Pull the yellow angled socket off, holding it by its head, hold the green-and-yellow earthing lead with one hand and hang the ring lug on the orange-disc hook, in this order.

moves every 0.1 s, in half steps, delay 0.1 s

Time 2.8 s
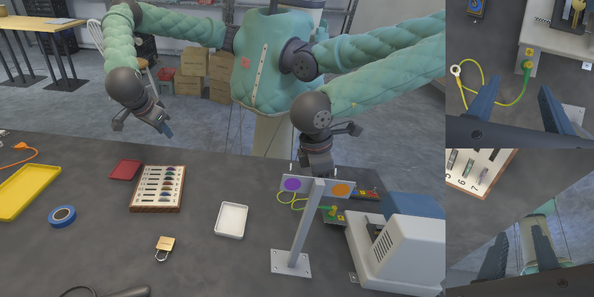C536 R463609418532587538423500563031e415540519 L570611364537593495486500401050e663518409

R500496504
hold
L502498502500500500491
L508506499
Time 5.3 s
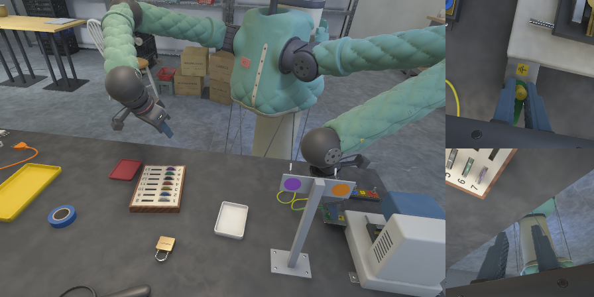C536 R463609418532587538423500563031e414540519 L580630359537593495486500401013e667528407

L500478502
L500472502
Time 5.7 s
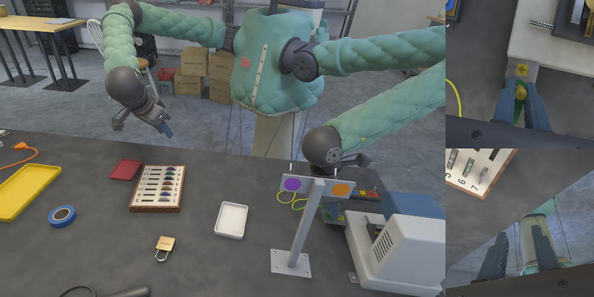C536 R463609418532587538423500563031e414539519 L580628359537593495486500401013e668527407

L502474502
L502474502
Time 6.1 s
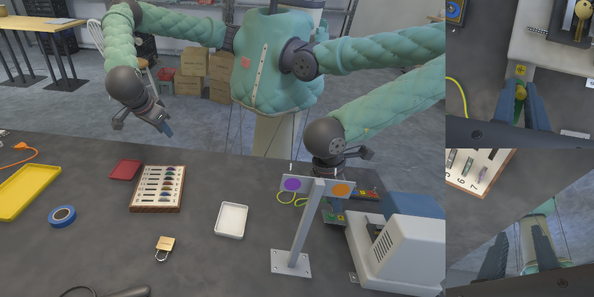C536 R463609418532587538423500564031e414540519 L580623359537593494486500401013e668525409

L477478515500496500500
L452488525500494500500e446480474
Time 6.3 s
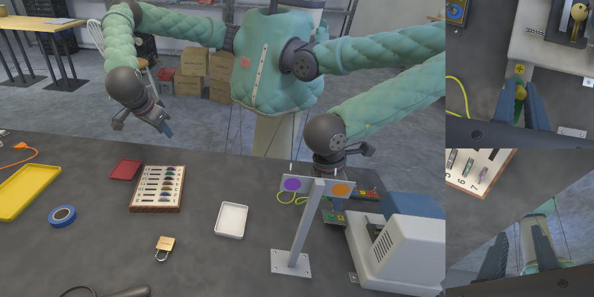C536 R463609418532587538423500564031e414540519 L579620359537593495486500401013e668524409

L430494535500492500500
L415500540500488500500
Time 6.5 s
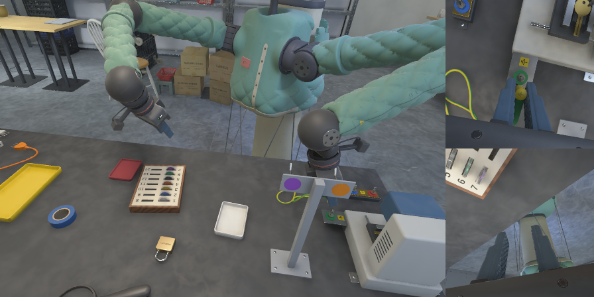C536 R463609418531587538423500564031e414540519 L574619361537593496488500401013e664522407

R500498504 L409502544500488500500
L407504546500488502500
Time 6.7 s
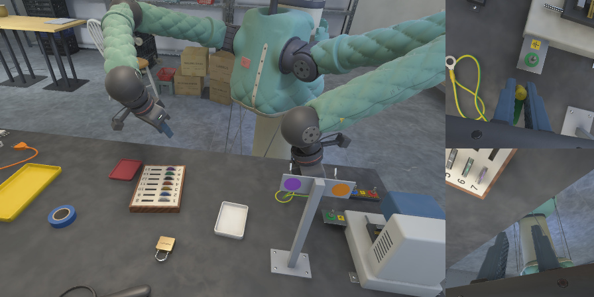C536 R463609418532587538423500563031e414540519 L566619365538592497492500400013e655518404

L405504548500488502500
L405504546500486502500
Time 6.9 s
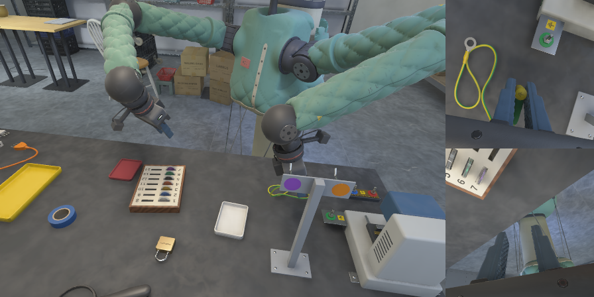C536 R463609418532587538423500563031e414539519 L556620369538592498496500400013e645514402

R500496502 L407506544500488502500
L413512542500488502500
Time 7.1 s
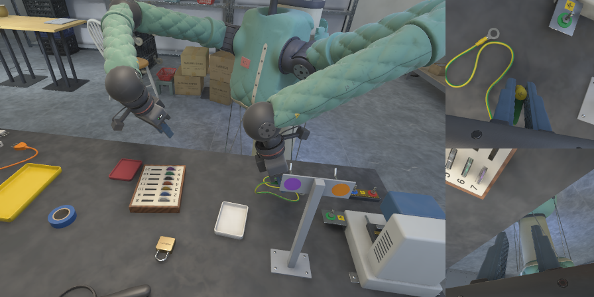C536 R463609418531587538423500563031e414539519 L546621374538592500501499400013e634511399

L417522541500490502500
L425532537500492502500
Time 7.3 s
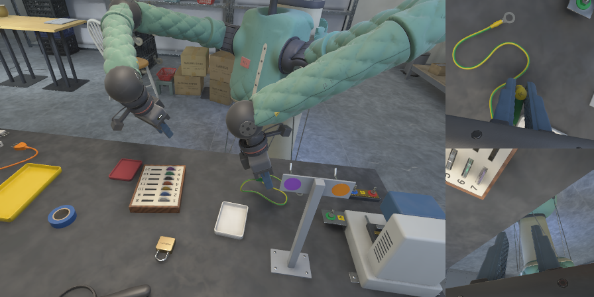C536 R462609418532587538423500563031e414539519 L537623378538592501505499400013e624509398

L432540534500494502500
L438542530500494502500e411526476
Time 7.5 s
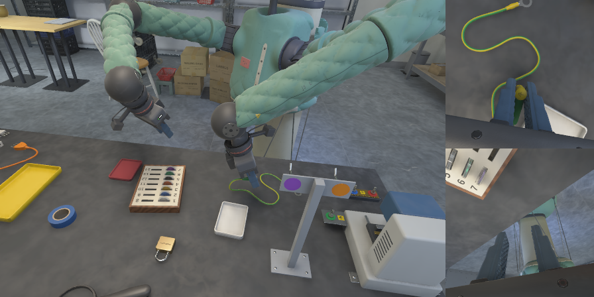C536 R462609418532587538423500563031e415539519 L528626382538592502508499400013e614508396

L442542528e426548469
L455536521500496500500e446550470
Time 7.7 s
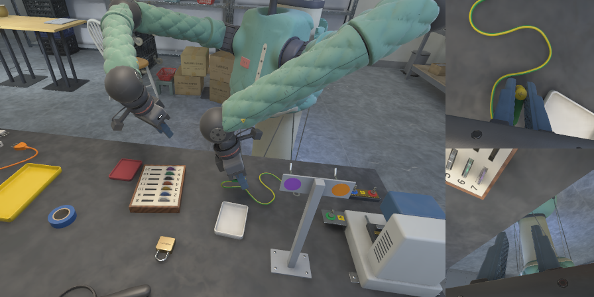C536 R463609418532587538423500563031e415539519 L521631385538592503510499401013e606509394

L469530516
L485520509
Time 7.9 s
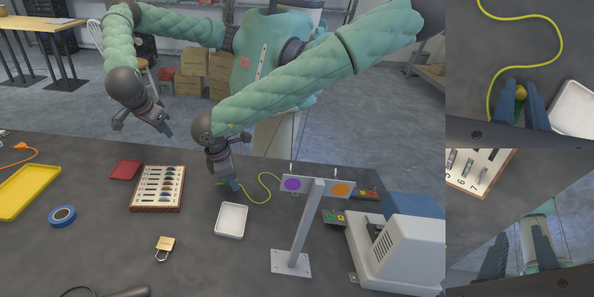C536 R463609418532587538423500563031e415539519 L516635387538592504511499401013e601514392

L496512506500500502523
L502504504
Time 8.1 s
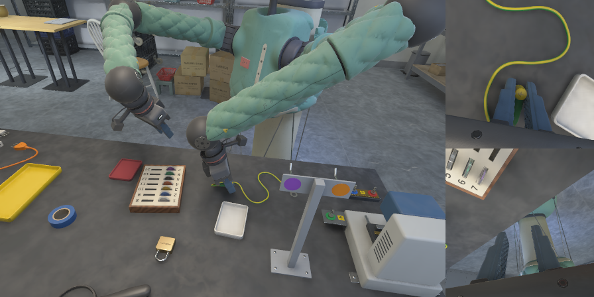C536 R463609418532587538423500563031e415539519 L514638388538592504512500401013e599515391

hold
L500498502
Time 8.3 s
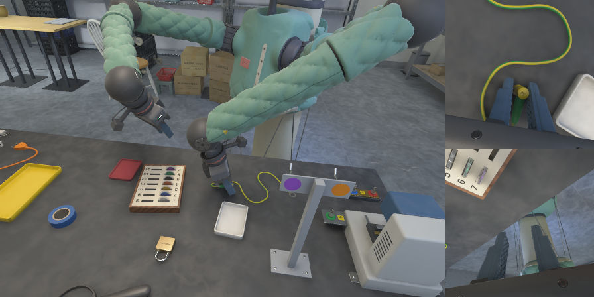C536 R463609418532587538423500564031e415539519 L514639388537593504512500401029e599516391

L500496502
L500484502
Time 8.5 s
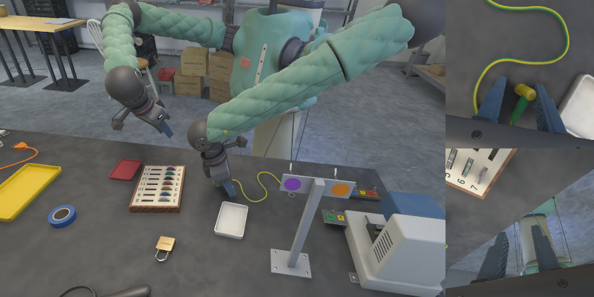C536 R463609418532587538423500564031e415539519 L514639388537593504512500401036e599516391

L500472502
L500460502
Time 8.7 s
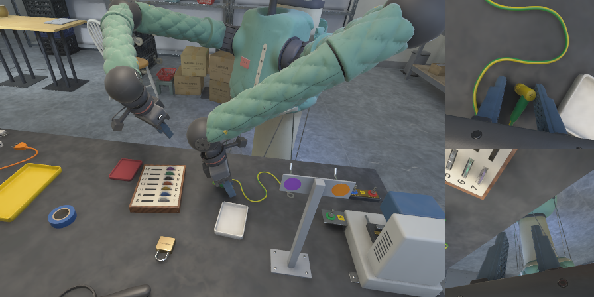C536 R463609418532587538423500563031e415539519 L514639388537593504512500401036e599515391

L502456502
L502458502
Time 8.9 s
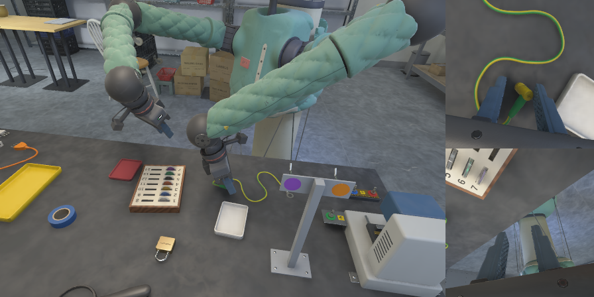C536 R463609418532587538423500563031e415539519 L514635388537593504512500401036e600514392

L500464502
L500476502
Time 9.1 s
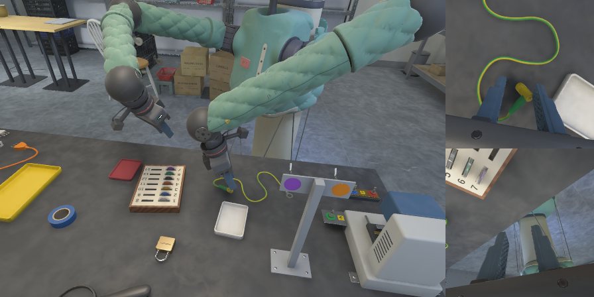C536 R463609418532587538423500563031e415539519 L514631388537593504512500401036e602512393

hold
hold
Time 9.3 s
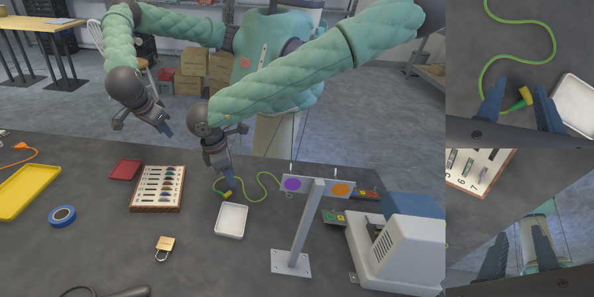C536 R463609418532587538423500563031e415539519 L514628388537593504512500401036e603511393

hold
hold
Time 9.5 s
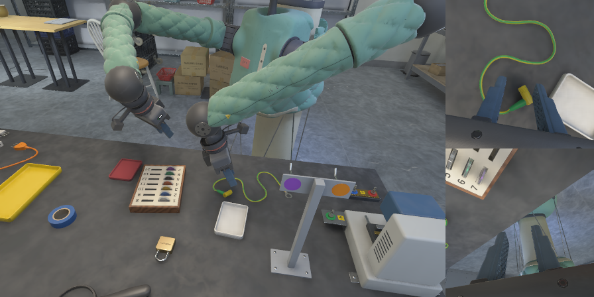C536 R463609418532587538423500563031e415539519 L514628388537593504512500401036e603511393

hold
hold
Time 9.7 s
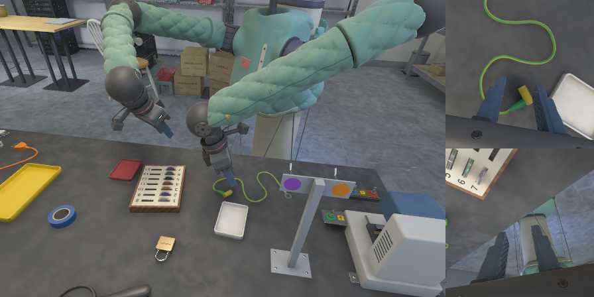C536 R463609418532587538423500563031e415539519 L514628388537593504512500401036e603511393

hold
hold
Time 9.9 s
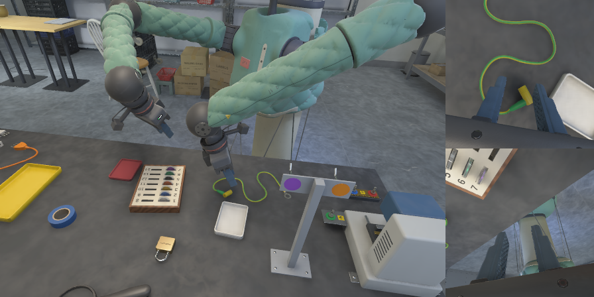C536 R463609418532587538423500563031e415539519 L514628388537593504512500401036e603511393

hold
R522508493500504500500 L514496505504514504500
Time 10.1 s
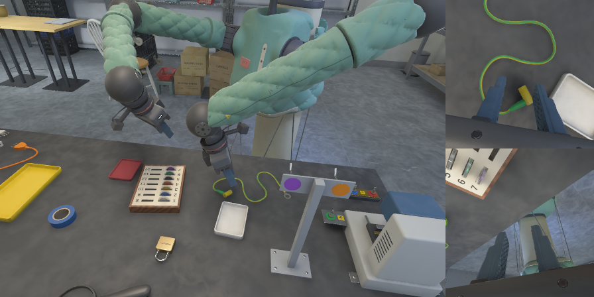C536 R463609418532587538423500563031e415539519 L514628388537593504512500401036e603511393

R547518481500508500497 L530496506509528509497
R570528471500512500500e533528452 L546496505511540513500
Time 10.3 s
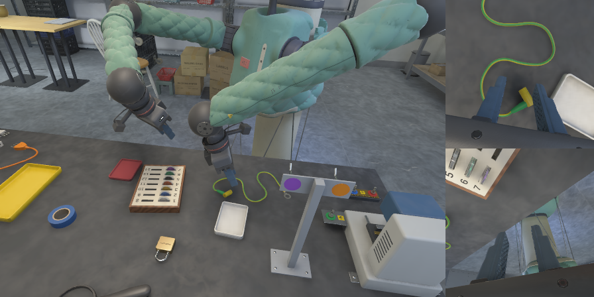C536 R465610417532587538424500565031e415540518 L516628388536593504505502400036e605512393

R580532465500516500500e540530444 L554494506513548517497
R585536463500516500500e542536445 L558494508515552517500
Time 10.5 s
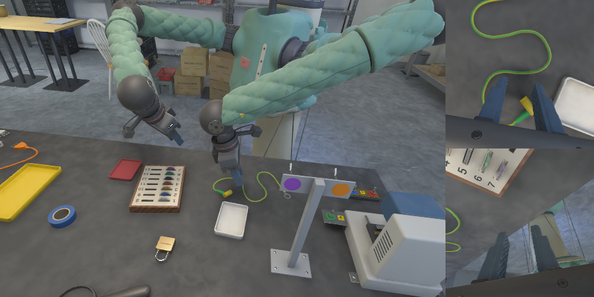C536 R473614413534587537427500568028e418542514 L521628389532595503490506401031e613514393

R591540460498516500500e548536441 L560494508515556517500
R591540458498518498500e550538441 L560494508511558517500
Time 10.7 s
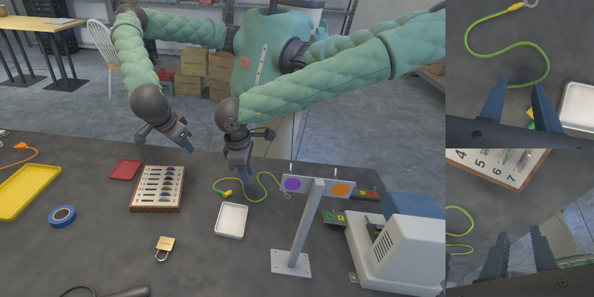C536 R482618409536587535431499572028e422544510 L527628389526597503470510405031e625519392

R589540460498518498500 L562494508509558519497
R574538469500514500500 L559494510509558519500
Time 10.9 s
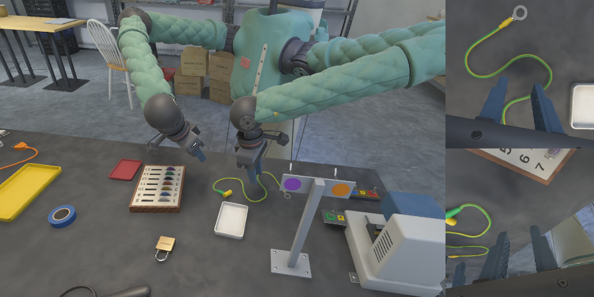C536 R492623404539586532436500577028e426546504 L533628390520598501450511414028e637525393

R560536474500512500500 L559496510507558516500
R539530485 L558496508505556514500
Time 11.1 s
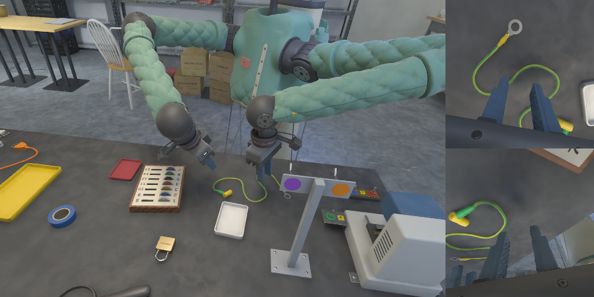C536 R499627401540586531440499580028e430549500 L540627390513599501432510427028e651534395

R522526493498504498500 L558496508503556514500
R510514499 L550500507501550514500
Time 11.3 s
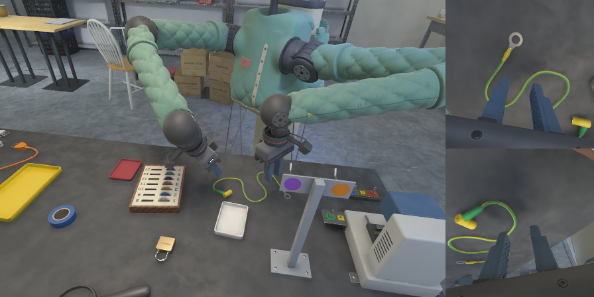C536 R503630399541586530441499581028e433552497 L546627391508600500419507442028e662544398

R502504500 L542506509501540512500
L528512506500526506500
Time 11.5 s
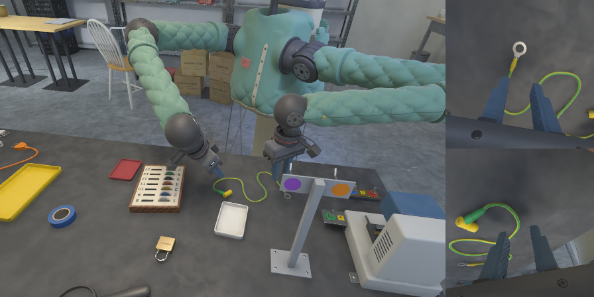C536 R504632399541586529442500581028e433553497 L551628391502600500410502457028e673558401

L518516505500516504500
L508508503500508500500
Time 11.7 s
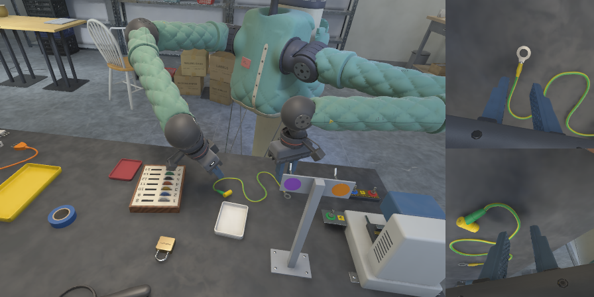C536 R504632399541586529442500581028e433554497 L553629392500600500406500465028e678570404

L504502502
hold
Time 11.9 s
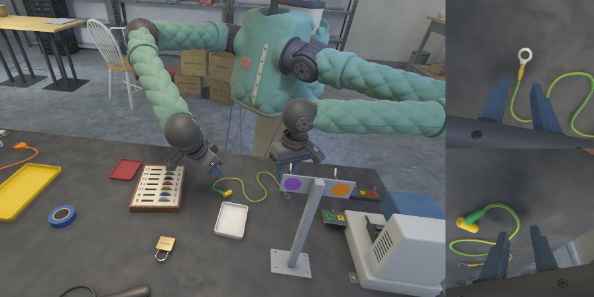C536 R503632399541586529442500581028e433554497 L554631391500600500405500468028e679573405

hold
hold
hold
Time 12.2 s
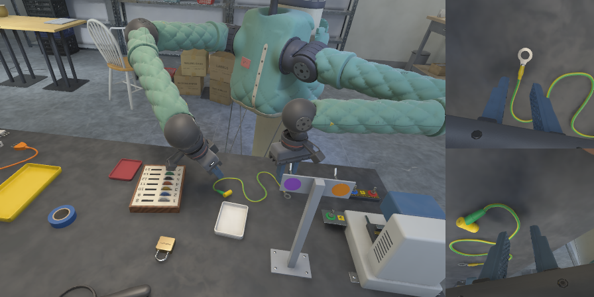C536 R503632399541586529442500581028e433554497 L554631392500600500405500467028e679573405

R509506509500500502492
R517518513e515510487 L500498504498500500494
